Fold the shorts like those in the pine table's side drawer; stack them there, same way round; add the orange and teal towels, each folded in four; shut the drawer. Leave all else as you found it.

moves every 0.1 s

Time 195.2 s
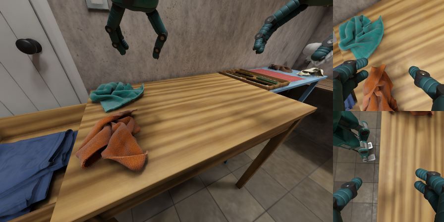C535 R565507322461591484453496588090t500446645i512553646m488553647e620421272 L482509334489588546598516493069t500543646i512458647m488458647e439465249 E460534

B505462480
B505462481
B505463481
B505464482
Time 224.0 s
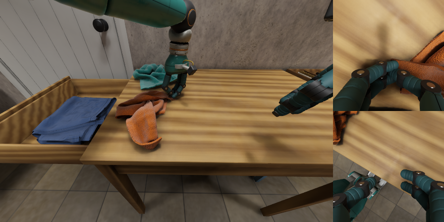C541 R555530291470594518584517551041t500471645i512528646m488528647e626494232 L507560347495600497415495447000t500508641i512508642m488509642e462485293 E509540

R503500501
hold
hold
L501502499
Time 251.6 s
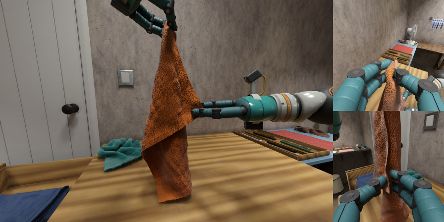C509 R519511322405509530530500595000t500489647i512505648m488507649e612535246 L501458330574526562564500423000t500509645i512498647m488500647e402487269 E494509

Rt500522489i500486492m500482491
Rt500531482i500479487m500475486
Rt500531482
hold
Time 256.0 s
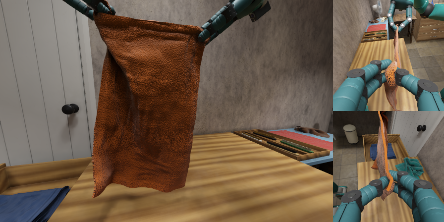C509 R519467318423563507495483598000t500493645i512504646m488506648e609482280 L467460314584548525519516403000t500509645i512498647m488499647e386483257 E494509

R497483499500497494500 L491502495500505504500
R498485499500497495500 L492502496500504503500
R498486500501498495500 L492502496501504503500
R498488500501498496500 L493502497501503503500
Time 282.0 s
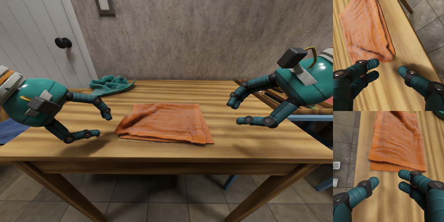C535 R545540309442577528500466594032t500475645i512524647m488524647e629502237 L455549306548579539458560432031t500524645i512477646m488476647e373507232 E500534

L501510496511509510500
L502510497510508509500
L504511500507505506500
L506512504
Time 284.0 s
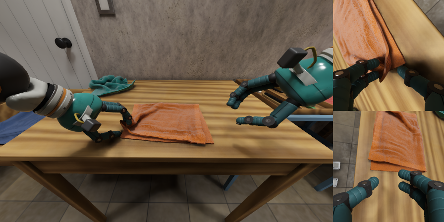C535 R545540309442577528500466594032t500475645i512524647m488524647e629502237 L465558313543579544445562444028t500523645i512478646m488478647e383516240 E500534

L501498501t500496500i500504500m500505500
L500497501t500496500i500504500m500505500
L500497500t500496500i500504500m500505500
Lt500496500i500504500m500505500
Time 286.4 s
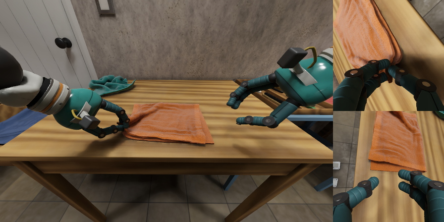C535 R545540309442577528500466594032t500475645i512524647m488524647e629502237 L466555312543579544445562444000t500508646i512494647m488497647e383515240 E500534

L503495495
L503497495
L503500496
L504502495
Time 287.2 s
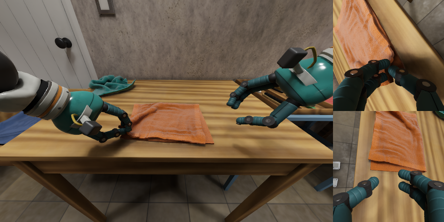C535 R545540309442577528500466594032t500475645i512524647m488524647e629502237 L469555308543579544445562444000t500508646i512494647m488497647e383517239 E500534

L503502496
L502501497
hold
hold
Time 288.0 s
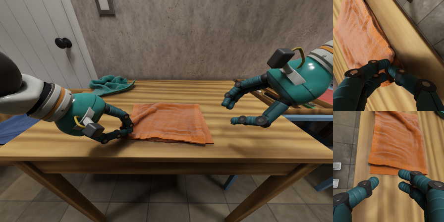C535 R540540310443578526499467594032t500475645i512524647m488524647e627503240 L470556308543579544445562444000t500508646i512494647m488497647e384517239 E500534

R471504504496500499500 L500502503496499500500
R467505504496500499500 L500501502496498500500
R467505505496500499500 L500500502496498500500
R467505505496501499500 L500501503495498500500
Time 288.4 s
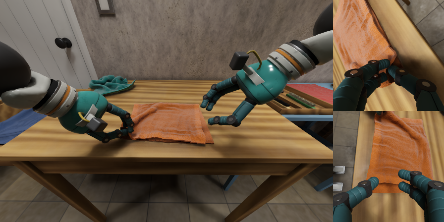C535 R526543311444580521499473596032t500475645i512524647m488524647e618508250 L470556309542581540446558438000t500508646i512494647m488497647e385517242 E500534

R468505505496501499500 L500501503495498500500
R467505504496500500500 L500501502495499500500
R467504505496500500500 L500501501495499500500
R467504505496501499500 L500502501496498500500
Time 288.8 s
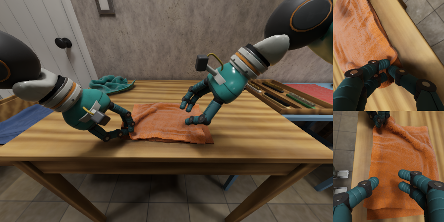C535 R512545313445582517499479598032t500475645i512524647m488524647e606511260 L470557309541584535448553433000t500508646i512495647m488497647e387516245 E500534

R468505505496501499500 L500502502496498500500
R468506504496500499500 L500501502495498500500
R468507504496500499500 L501501502495498500500
R469509505 L500501501496499500500
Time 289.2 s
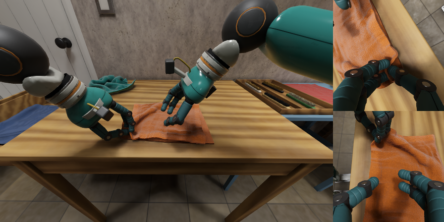C535 R498548315447584512499485599032t500475645i512524647m488524647e593513267 L470558310541586530450548428000t500508646i512495647m488497647e388516247 E500534

R471512505499500500500 L500501501496499499500
R472516504499500500500 L500501502495498500500
R474517503 L500501501495498500500
R479515503 L500501501496499500500
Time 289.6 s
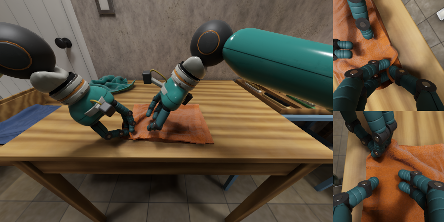C535 R487554316447584511499487599032t500475645i512524647m488524647e582516270 L470558310540588525452544424000t500508646i512495647m488497647e389516249 E500534

R485511502 L500501501498499500500
R492506501 L500501501499499500500
hold
hold
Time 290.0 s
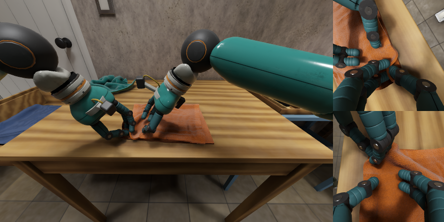C535 R484556317447584511499486599032t500475645i512524647m488524647e578517271 L470558311540588524453542423000t500508646i512495647m488497647e390516249 E500534

hold
hold
L500502500
L500503500
L500503500
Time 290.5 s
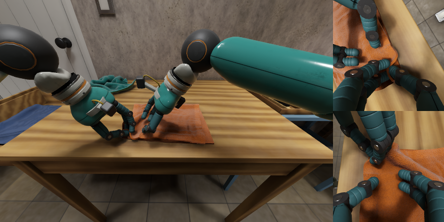C535 R484556317447584511499486599032t500475645i512524647m488524647e578517271 L470559311540588524453542423000t500508646i512495647m488497647e390516249 E500534

L500503500
L500503499
L500503499
L500503500
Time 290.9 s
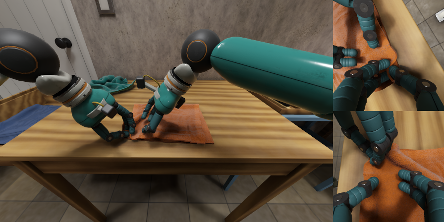C535 R484556317447584511499486599032t500475645i512524647m488524647e578517271 L470560311540588524453543423000t500508646i512495647m488497647e390516249 E500534

L500503500
hold
L500502500
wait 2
R500501500 L500502500
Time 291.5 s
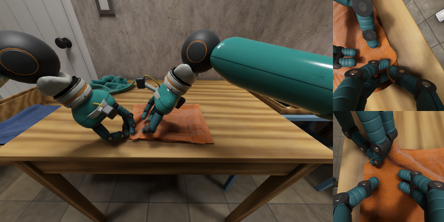C535 R484557317447584511499486599032t500475645i512524647m488524647e578517271 L470560311540588524453543423000t500508646i512495647m488497647e390517249 E500534

R500504500 L500503500
R501506500
R502505501
R506503501
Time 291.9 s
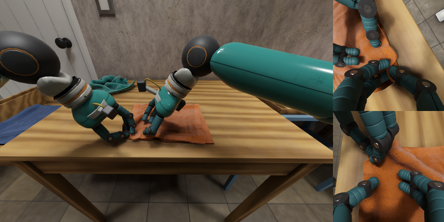C535 R484559317447584511499486599032t500475645i512524647m488524647e578518270 L470561311540588524453543423000t500508646i512495647m488497647e390517249 E500534

R513501500
R518500499
R520501499
R519501499
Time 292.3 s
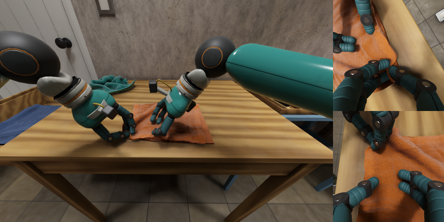C535 R492559316447584511499486599032t500475645i512524647m488524647e584518268 L470561311540588524453543423000t500508646i512495647m488497647e390517249 E500534

R519500499
R520500499
R520501498
R520501499
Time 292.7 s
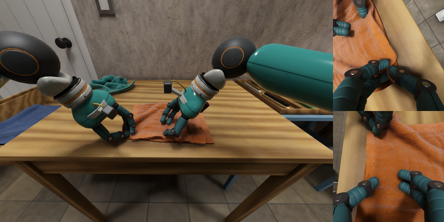C535 R500559316447584511499486599032t500475645i512524647m488524647e591518265 L470561311540588524453543423000t500508646i512495647m488497647e390517249 E500534

R520500499
R520500499
R520501499m500499500
R519501499t500499500
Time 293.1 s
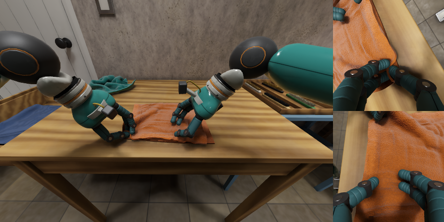C535 R508559315446584511499486599032t500475645i512524647m488524647e597517262 L470561311540588524453543423000t500508646i512495647m488497647e390517249 E500534

R519500499
R520500499
R520501498
R520501499
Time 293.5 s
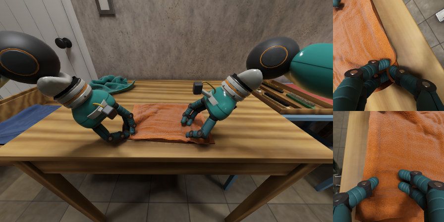C535 R517559315446584511499486599032t500475645i512524647m488524646e603516258 L470560311540588524453543423000t500508646i512495647m488497647e390517249 E500534

R519500499
R520500499
R520501499
R515501499
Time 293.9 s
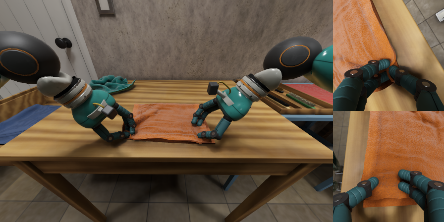C535 R525559314446584511499486599032t500475645i512524647m488524646e609514255 L470560311540588524453543423000t500508646i512495647m488497647e390517249 E500534

R507501500m500501500
hold
hold
L500499500t500475485i500518490m500518489
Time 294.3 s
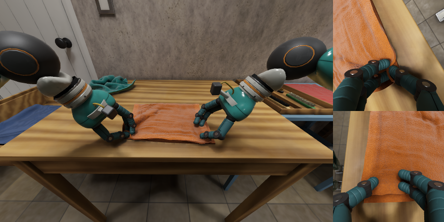C535 R526559314446584511499486599032t500475645i512524647m488524646e610514254 L470560311540588524453543423000t500508646i512495647m488497647e390517249 E500534

Rt500500501 L499498500t500491493i500504495m500503495
R500500500 L499497500499500500500t500509499i500488499m500486499
L499496499t500516500i500483500m500481500
L499496500t500518502i500482502m500480501
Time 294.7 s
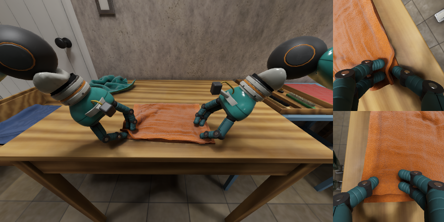C535 R526559314446584511499486599032t500475646i512524647m488524646e610514254 L470559310540588524453542423018t500518645i512482646m488484646e390516249 E500534

Rt500501500 L499498500t500510501i500490501m500488501
L499499500i500497500m500496500
Rt500500499m500500501 L499499499
Rt500500499 L498499499
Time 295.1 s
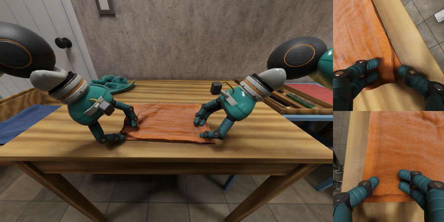C535 R526559314446584511499486599032t500475646i512524647m488524647e610514254 L469558310540588524453542423031t500524645i512477646m488476646e389515249 E500534

L498499499
L495499499
L491499498
L489499497
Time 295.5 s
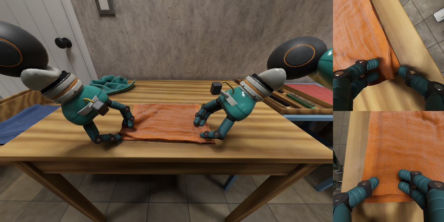C535 R526559314446584511499486599032t500475645i512524647m488524647e610514254 L467558309540588524453542423031t500525645i512477646m488476646e387515248 E500534

L490500496
Rm500500499 L490500497
L489500497
L489500497
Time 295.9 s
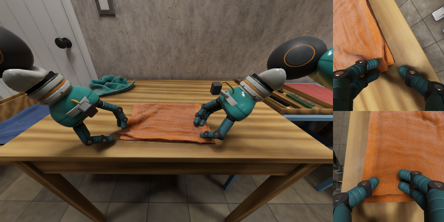C535 R526559314446584511499486599032t500475645i512524647m488524646e610514254 L462558308540588524453542423031t500525645i512477646m488476646e384513245 E500534

Rm500501500 L489500497
L490499497
L490500497
L494500498
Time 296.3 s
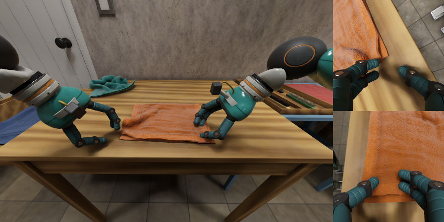C535 R526559314446584511499486599032t500475645i512524647m488524646e610514254 L458557307540588524453542423031t500525645i512477646m488476646e381512242 E500534

hold
Rt500500501
hold
L500500501
Rm500500501 L500497505497498501500
Rt500499500 L501493509495495502500
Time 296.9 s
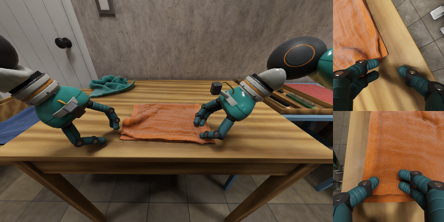C535 R526559314446584511499486599032t500475646i512524647m488524647e610514254 L458557307540589523453541421031t500525645i512477646m488476646e381511243 E500534

L502489515492492503500t500499500
L503487519490490504500
L504486522489489504500
Rm500500499 L505488523489489504500
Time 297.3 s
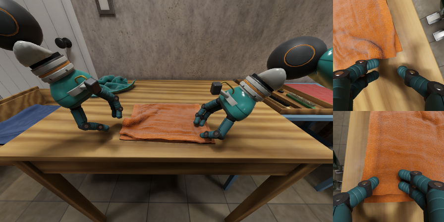C535 R526559314447584511499486599032t500475646i512524647m488524647e610514254 L459552315533593515463527411030t500524645i512477646m488476646e388508254 E500534

L506492524490488505500
L509496526492487506500
L512500528493487507500
Rt500499499 L513502529493487507500
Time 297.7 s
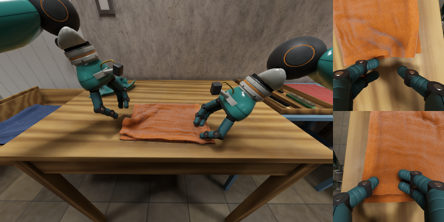C535 R526559314447584511499486599032t500475646i512524647m488524646e610514254 L462550326523597507479512403030t500524645i512477646m488476646e400505267 E500534

L514504529494487507500
L513506528494487507500
L512511523495489506500
Rt500501500i500498500m500499500 L510515517497491505500
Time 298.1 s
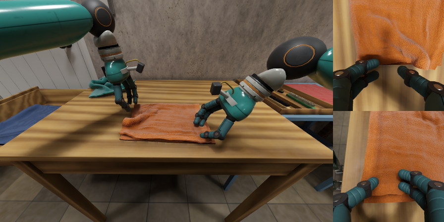C535 R526559314447584511499486599032t500475645i512524647m488524646e610514254 L467553337513599500496501400030t500524645i512477646m488476646e416501277 E500534

Rt500505499i500496499m500496499 L507518509
Rt500507499i500494499m500494499 L503517502500499501500
L500511494500500500500
Rt500503500m500497500 L500504488
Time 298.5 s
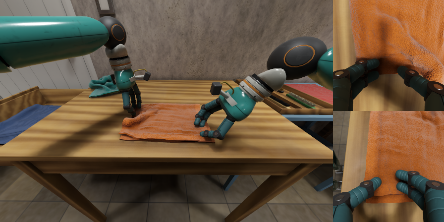C535 R526559314447584511499486599022t500480644i512519646m488520646e610514254 L469559338510599499501499400030t500524645i512477646m488476646e420502278 E500534

L500501483
Rt500499500 L500500480
Rt500499501 L499500479
Ri500501501 L500500479
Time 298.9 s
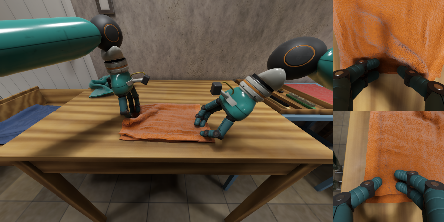C535 R526559314446584511499486599021t500481644i512518646m488520646e610514254 L469559330510599500501500400030t500524645i512477646m488476646e415506274 E500534

Rt500499501m500500501 L500501479
L500501479
L499500479
Ri500499500m500499500 L500500479
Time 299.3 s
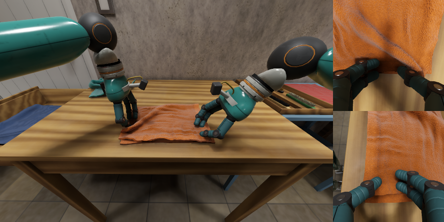C535 R526559314446584511499486599022t500480645i512519647m488520647e610514254 L469559321510599500501500400030t500523645i512477646m488476646e410509270 E500534

L500500479t500501500
L500500479e489503492
L500500479e489502493
L500500479
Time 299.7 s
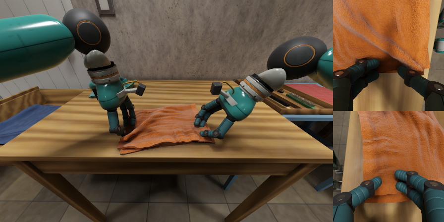C535 R526559314446584511499486599022t500480645i512518646m488519647e610514254 L469559312510599500501500400030t500524645i512477646m488476646e405511266 E500534

L500500479
L500500479
L500500479
L499501480
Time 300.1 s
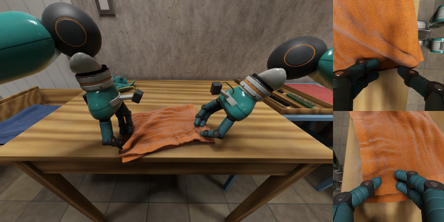C535 R526559314446584511499486599022t500480645i512518646m488519647e610514254 L469559303510599500501500400030t500524645i512477646m488476646e402513263 E500534

L500500488
hold
hold
hold
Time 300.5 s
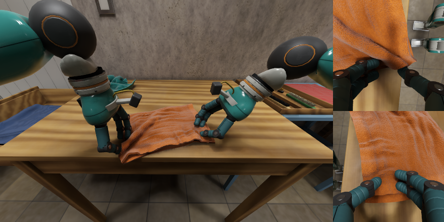C535 R526559314446584511499486599022t500480645i512518646m488519647e610514254 L469559300510599500501500400031t500524645i512477646m488476646e401513261 E500534

R501491500t500498500i500502500m500501500 L503492498t500509500i500491500m500491500
R501482501500500499500t500492500i500508500m500507500 L506483496t500512500i500488500m500488500
R500477504501497498500t500486500i500514500m500514500 L510477495500498499500e502488510
R498479507500493496500t500486500i500515500m500515500 L512477496500495499500e502483513
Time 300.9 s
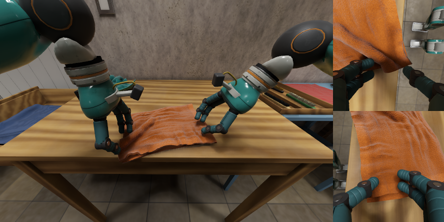C535 R526553315448584511497486599036t500473645i512525647m488525647e610511256 L472553299511599500502500400050t500534645i512467646m488467646e402511264 E500534

R496483511500489495500m500510500 L512482498500490499500e504488510
R494489513500486494500 L511488500500486498500t500501500e504492508
R494493513500485494500 L511492501500484498500e503492507
R493493513500484493500 L511494502501484498500e504495506
